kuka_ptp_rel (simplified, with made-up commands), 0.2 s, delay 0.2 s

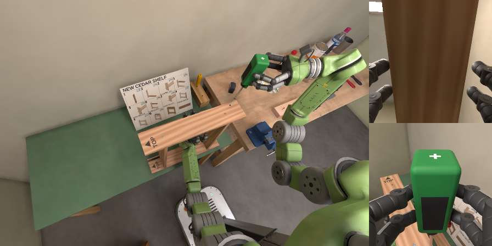R joints 28 22 74 72 135 -138 128, 493 -145 631, 49 81 -32, 86 -50 4, 34, tips 19 -21 144, 18 29 147, -18 28 147, -18 -23 144. L joints -21 17 -2 72 -38 114 -55, 483 44 406, 0 0 100, 100 -6 0, 100, tips 19 58 147, 18 -58 147, -18 -58 146, -18 58 147. Torso joints 758. Base. Camera 273 283 1035, 34 -29 -90, -45 -88 11

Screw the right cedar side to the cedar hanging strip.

R: PTP_REL {A1 -0.07, A2 -0.17, A3 0.07, A4 0.15, A5 -0.04, A6 0.00, A7 0.07}
R: GRIP(19.4)
L: PTP_REL {A1 0.02, A2 -0.14, A3 0.05, A4 0.16, A5 0.07, A6 -0.12, A7 0.09}
L: GRIP(100.0)
